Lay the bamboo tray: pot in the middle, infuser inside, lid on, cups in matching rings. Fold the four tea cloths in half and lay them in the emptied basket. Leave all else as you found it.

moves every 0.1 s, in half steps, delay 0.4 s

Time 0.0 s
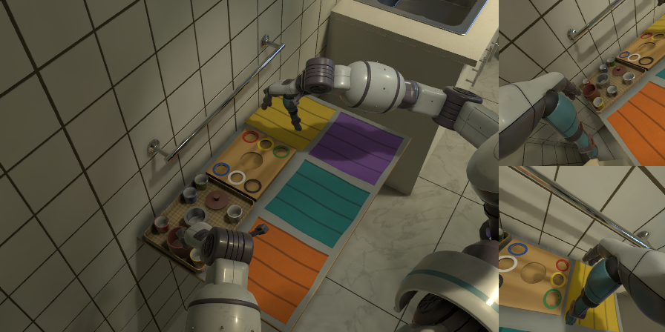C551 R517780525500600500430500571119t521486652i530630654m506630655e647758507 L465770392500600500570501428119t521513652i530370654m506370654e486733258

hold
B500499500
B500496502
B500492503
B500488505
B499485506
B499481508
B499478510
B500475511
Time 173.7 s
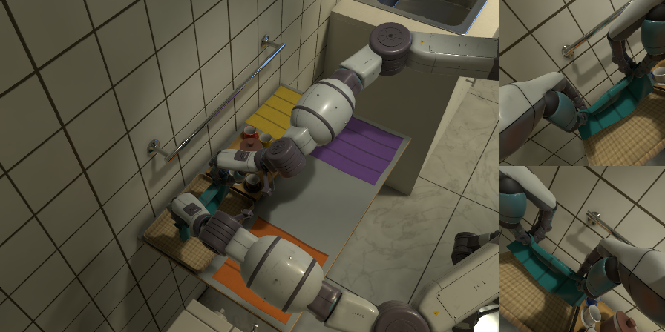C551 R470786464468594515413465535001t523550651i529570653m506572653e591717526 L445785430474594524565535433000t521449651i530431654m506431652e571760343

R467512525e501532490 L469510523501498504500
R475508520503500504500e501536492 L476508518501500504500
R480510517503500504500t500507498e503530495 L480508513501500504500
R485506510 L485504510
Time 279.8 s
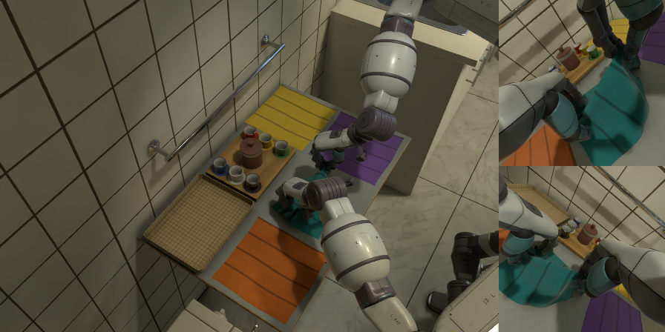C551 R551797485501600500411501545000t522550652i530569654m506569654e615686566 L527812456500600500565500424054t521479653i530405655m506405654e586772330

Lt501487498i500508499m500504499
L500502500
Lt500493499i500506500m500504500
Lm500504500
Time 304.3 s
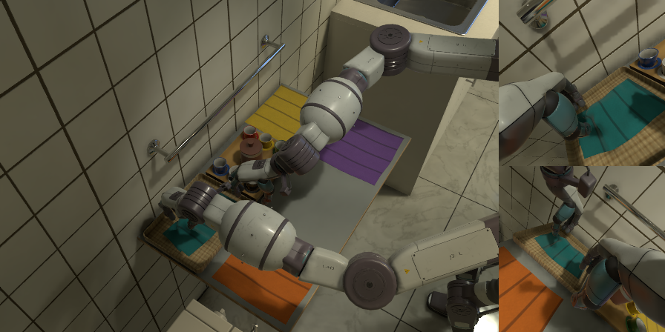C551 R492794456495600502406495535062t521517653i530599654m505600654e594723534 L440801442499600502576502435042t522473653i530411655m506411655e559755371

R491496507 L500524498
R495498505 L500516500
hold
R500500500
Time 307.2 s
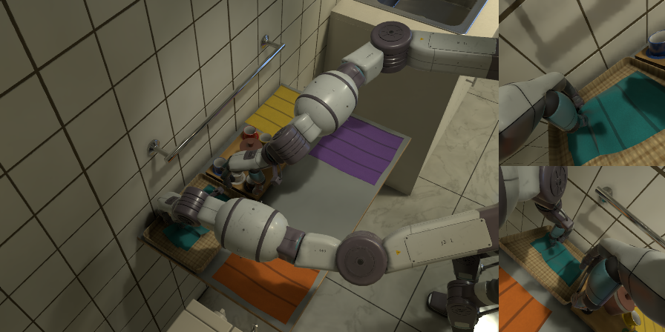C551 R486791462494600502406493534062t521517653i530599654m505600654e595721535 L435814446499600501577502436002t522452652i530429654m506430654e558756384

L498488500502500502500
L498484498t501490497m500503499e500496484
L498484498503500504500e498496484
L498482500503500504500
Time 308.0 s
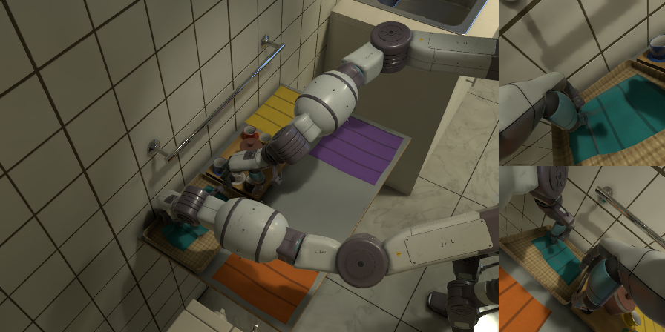C551 R486791462494600502406493534062t521517653i530599654m505600654e594722535 L434811446497600502577504436000t522450652i530430654m505432654e558756381

L498484498503500504500
L498484498
L498488500502500502500
L498490500
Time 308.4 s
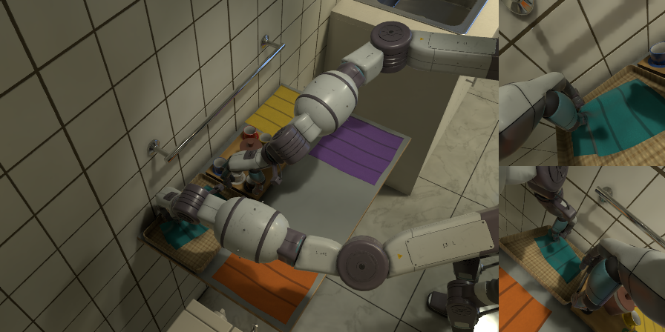C551 R486791462494600502406493534062t521517653i530599654m505600654e595721535 L434807447495600504576507436000t522450652i530430654m506433654e558755380

L500494500
hold
hold
hold
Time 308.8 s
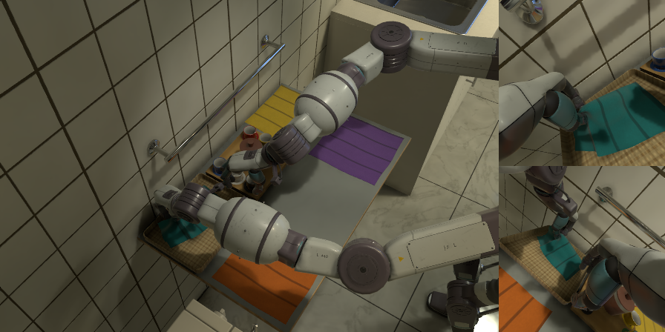C551 R486791462494600502406493534062t521517653i530599654m505600654e594721535 L433804446493600506576510436000t522450652i530430654m506433654e558755378

L500496500
L502492498500502500500
L503486495500504500500
L505482493498504498500
L507478493498504498500
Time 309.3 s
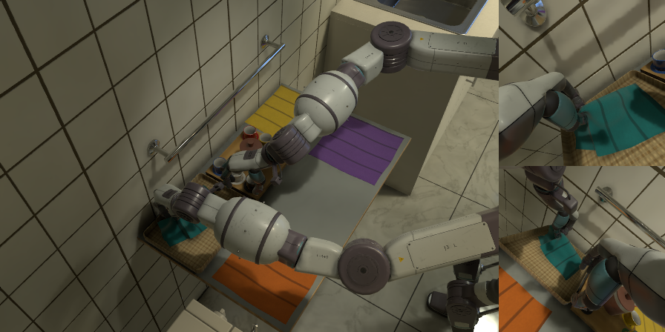C551 R486791462494600502406493534062t521517653i530599654m505600654e594721535 L433803446492600506576510436000t522450652i530430654m506433654e558755378

L509478491498504498500
L508482489500504498500
L508482489500504498500
L510482488497504496500
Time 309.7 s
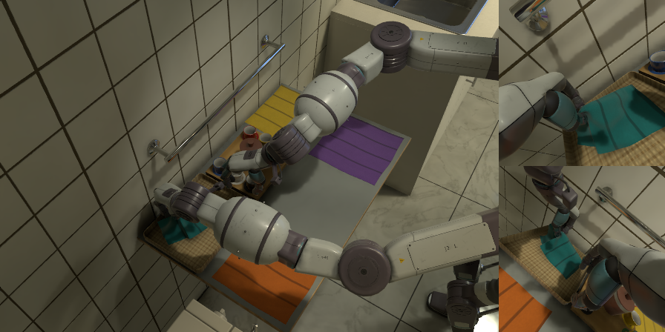C551 R486791462494600502406493534062t521517653i530599654m505600654e594721535 L434800446493600506575509434000t522450652i530430654m506433654e558754377

L510482488497506496500
L512484488497506496500
L512486486497504496500
L512488486497504496500
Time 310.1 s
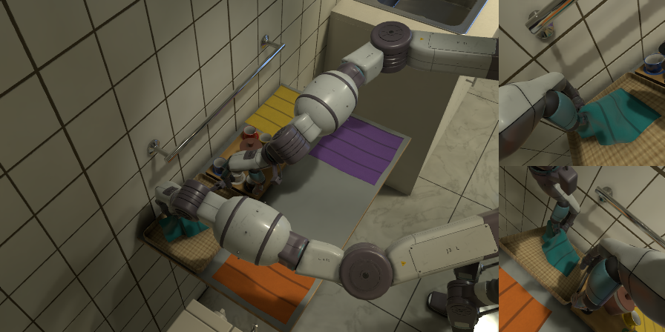C551 R486791462494600502406493534062t521517653i530599654m505600654e595721535 L436796443494600505573508432000t522450652i530430654m506433654e558753373

L510488488498504498500
L511490492498504498500
L509492493
L505496493500502498500
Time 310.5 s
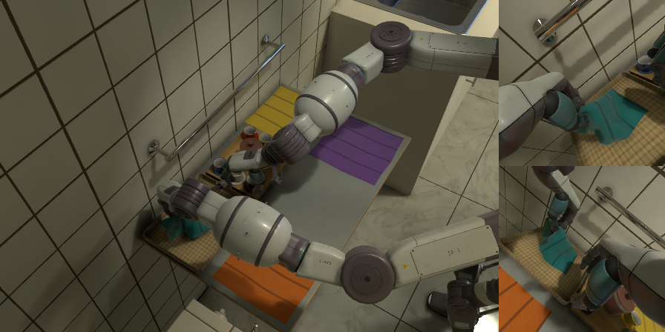C551 R486791462494600502406493534062t521517653i530599654m505600654e595721535 L438793441496600503571505429000t522450652i530430654m506433654e558752371

L503498495500502498500
hold
hold
hold
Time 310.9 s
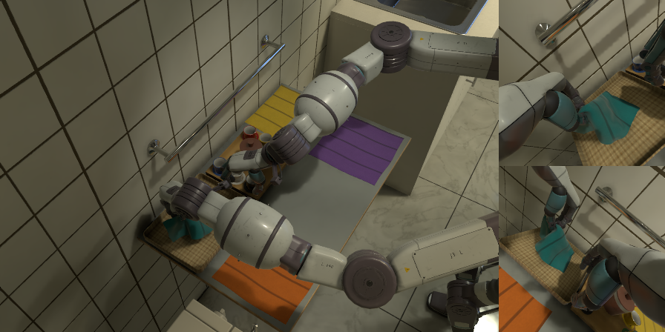C551 R486791462494600502406493534062t521517653i530599654m505600654e595721535 L441791439497600502569503427000t522450652i530430654m506433654e558752368

hold
R492502503500498500500t500502500i500499500m500499500
R484506504500496500500t500503500
R475512506500494500500t500507500i499496500m500498500 L500500502
R465516509500494498500t500502500i500498500m500497500
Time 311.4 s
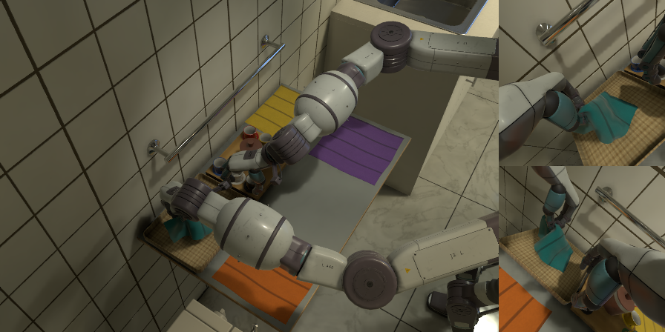C551 R486791462494600502406493534062t521517653i530599654m505600654e594721535 L441790438498600502568502427000t522450652i530430654m506433654e558751368

R461518512500494498500t500503500i500495500m500495500
R459518512500492498500i500499500m500499500
R459518510500492500500t500506500i500496500m500499500 L500500502
R457516510500492500500t500501500i500499500m500498500 L502500502
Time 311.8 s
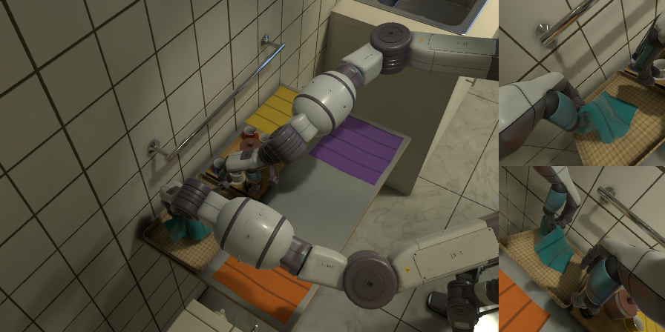C551 R484792462494600502406493532059t522519653i530599654m505599654e594722534 L441790438498600502568502427000t522450652i530430654m506433654e558751368

R456518506498492498500t500503500i500496500m500495500 L502500502
R458520504498492498500t500503500i500496500 L500502502
R458520502500492500500m500495500 L500502502
R458520502500492500500t500503500i500496500m500495500 L500500502500500498500
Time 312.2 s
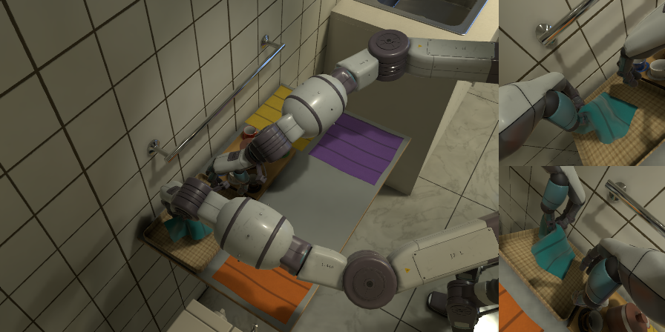C551 R474797465496600502404496527051t522523653i530595654m505596654e592725528 L441790438498600502568502427000t522450652i530430654m506433654e558751368

R457520498500490498500t500503500i500497500m500495500 L502500502
R459522494500490498500i500497500
R462526489500494500500t500503500i500499500m500499500 L502502502
R467530485500496500500t499500500i500501500
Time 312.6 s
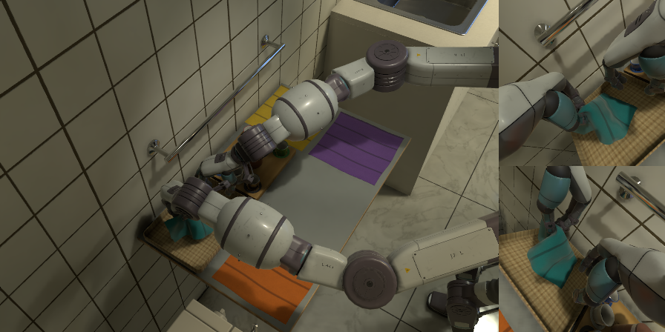C551 R465801466498600501402498521043t522527653i530590654m505590654e590728520 L441791439498600502568502427000t522450652i530430654m506433654e558752368

R475534481t500501500i500500501 L503502504
R481532481t500505499i500497500m500498500 L503502504498500498500
R487524484t499500500i500498500m501500500
R494518487t500499500e507506412 L500498502
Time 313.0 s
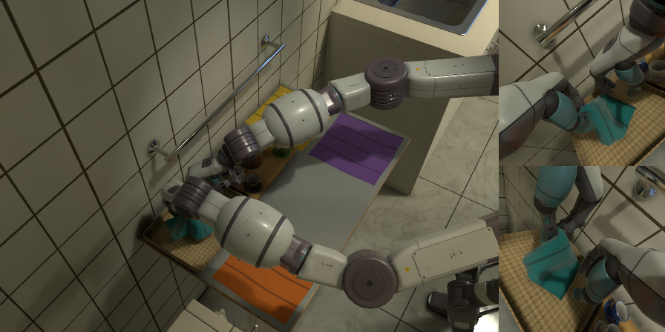C551 R457805465500600500401500514036t522530653i530587654m505586654e588731504 L442791439499600501568502427000t522450652i530430654m506433654e558752368

Rm500501500e506502443
R500504498
hold
hold
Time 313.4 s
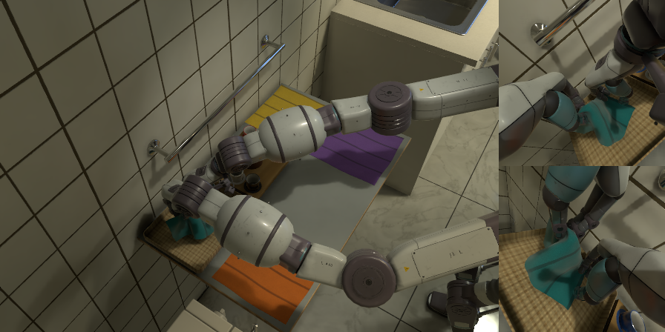C551 R453812461501600500401501513032t522533653i530585654m506585654e588735483 L442791440500600500568501427000t522450652i530430654m506433654e558751369

hold
R500498498e499502508
R499500496e502506524
R502506498e502510528
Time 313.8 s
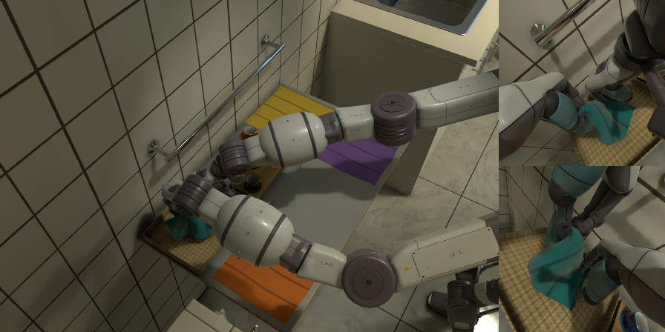C551 R452813460500600500401500513035t521530653i530585654m506586654e589735476 L442791440500600500568501427000t522450652i530430654m506433654e558752369

R502508500e502508516 L500500502
Re503500504
Re502500502
Re502500502
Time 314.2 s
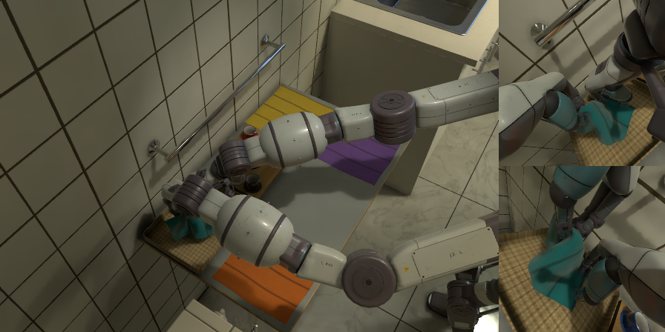C551 R452813460500600500401500513035t522530653i530585654m506586654e589735478 L442791440500600500568501427000t522450652i530430654m506433654e558752369

Re502500502
Re502498500
Re502498500
Re502500502
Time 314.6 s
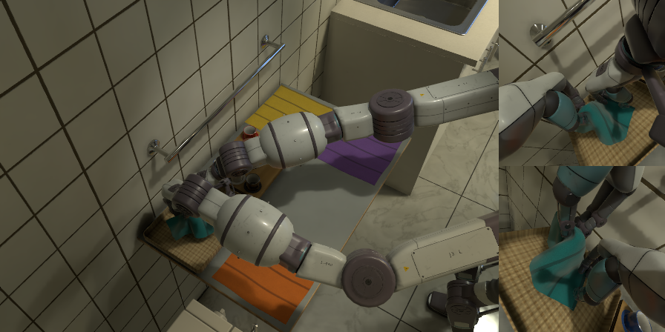C551 R452814460500600501401500513035t522530653i530585654m506586654e589736480 L442791440500600500568500427000t522450652i530430654m506433654e558752369

Re502500502
Re504500497
Re504500497
Re502500502
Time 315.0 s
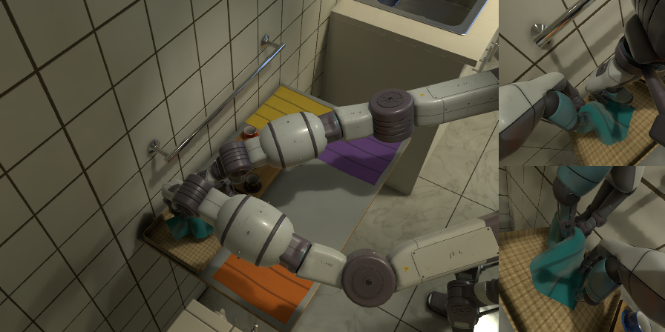C551 R452814460500600500401500513035t522530653i530585654m506586654e589736480 L442791440500600500568500427000t522450652i530430654m506433654e558752369

Re502500502
Re502498502 L500500500
Re502500502
Re502500502
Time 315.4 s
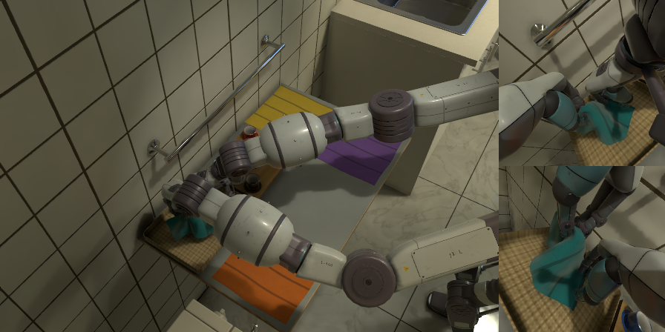C551 R452814460500600500401500513035t522530653i530585654m506586654e589736480 L442791440500600500568501427000t522450652i530430654m506433654e558752369

Re502500500
hold
R500504498
R501506496
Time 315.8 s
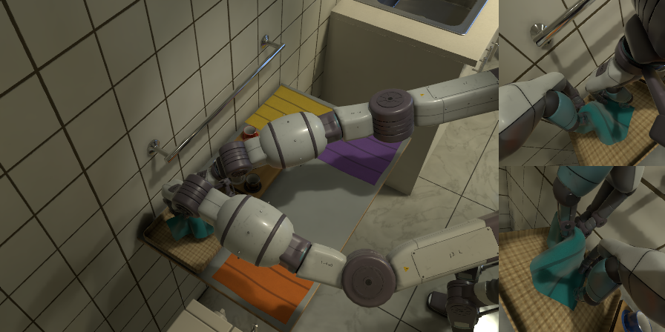C551 R452814460500600500401500513035t522530653i530585654m506586654e589736480 L442791440500600500568500427000t522450652i530430654m506433654e558752369

R501506494
R500504498
hold
hold
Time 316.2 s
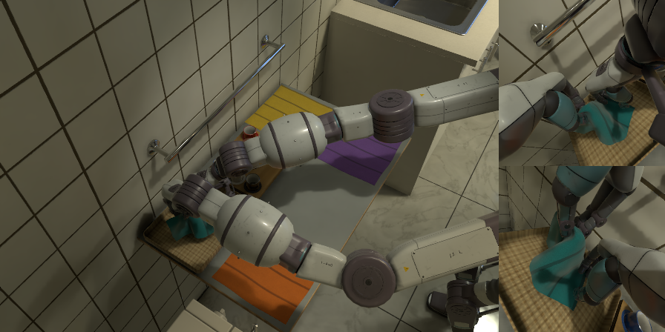C551 R452814460500600500401500513035t522530653i530585654m506586654e589736479 L442791440500600500568500427000t522450652i530430654m506433654e558752369

hold
hold
hold
hold
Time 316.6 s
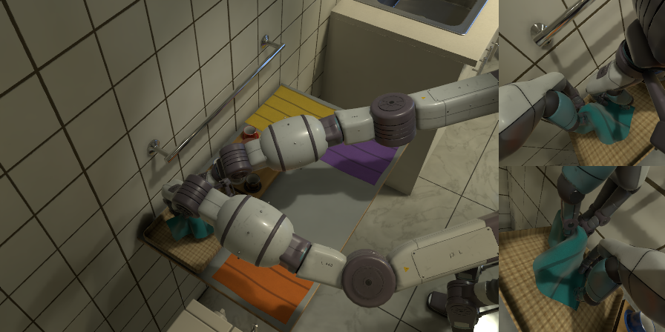C551 R453815459500600500401500513035t522530653i530585654m506586654e589736476 L442791440500600500568500427000t522450652i530430654m506433654e558752369

R502504500
R506506497
R508506497
R506506501
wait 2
Rt499499501
hold
